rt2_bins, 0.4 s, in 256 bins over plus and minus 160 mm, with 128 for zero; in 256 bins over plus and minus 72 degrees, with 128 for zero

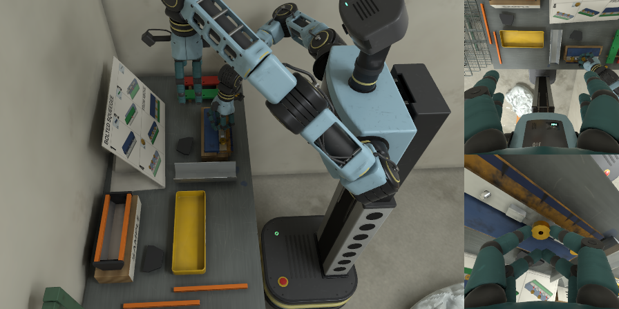R 413 -258 70, 21 15 -97, -59 81 0, 19, tips 19 -19 130, 19 17 130, -19 6 126, -19 -6 127. L 475 16 544, 0 0 -100, 0 -100 0, 112, tips 19 66 131, 19 -66 131, -19 -66 131, -19 66 131. Base. Camera 417 683 1125, -4 -60 -80, -100 5 1

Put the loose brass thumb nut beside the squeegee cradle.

0 119 132 128 128 128 210 244 128 128 128 128 128 128 128 128 128 128 128 128 128 128 128 128 128 128 0 128 128 128 128 128 128 128 128 128 128 128 128 128 128 128
